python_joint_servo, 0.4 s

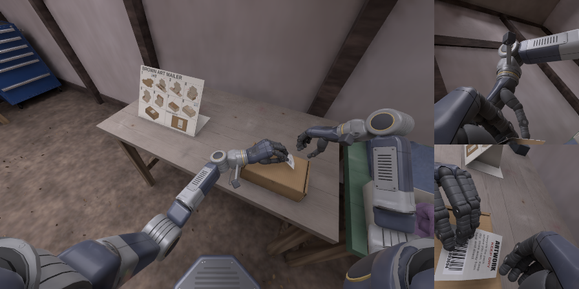R joints 63 51 -44 92 66 -96 -24, 486 -335 168, -5 9 -99, 86 51 0, 26, tips 15 27 124, 21 68 125, 4 68 125, -12 68 122, -27 70 109. L joints -23 31 -13 59 115 -55 -101, 455 -248 163, 4 -92 -38, -2 38 -93, 0, tips 15 -40 123, 20 -50 125, 4 -51 125, -12 -49 121, -28 -49 109. Torso joints 565. Base. Head 0 48. Camera 112 -2 624, 67 0 -75, 0 -100 0
right.servo_j([1.103, 0.893, -0.763, 1.608, 1.160, -1.675, -0.419])
right.gripper.move(0.026)
right.move_thumb(0.015, 0.027, 0.124)
right.move_index(0.021, 0.068, 0.125)
right.move_middle(0.004, 0.068, 0.125)
right.move_ring(-0.012, 0.068, 0.122)
right.move_little(-0.027, 0.070, 0.109)
left.servo_j([-0.399, 0.550, -0.235, 1.030, 2.016, -0.955, -1.766])
left.gripper.move(0.000)
left.move_thumb(0.015, -0.040, 0.123)
left.move_index(0.020, -0.050, 0.125)
left.move_middle(0.004, -0.051, 0.125)
left.move_ring(-0.012, -0.049, 0.121)
left.move_little(-0.028, -0.049, 0.109)
torso.move(0.565)
base.move(0.000, 0.000, 0.000)
head.move(0.000, 0.839)

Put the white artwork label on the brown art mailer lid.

right.servo_j([1.064, 0.849, -0.794, 1.621, 1.109, -1.627, -0.393])
right.move_thumb(0.015, 0.026, 0.125)
right.move_index(0.020, 0.067, 0.126)
left.servo_j([-0.380, 0.511, -0.208, 0.981, 2.036, -1.025, -1.842])
left.move_thumb(0.017, -0.049, 0.120)
left.move_index(0.020, -0.044, 0.122)
left.move_middle(0.004, -0.048, 0.123)
head.move(-0.002, 0.838)
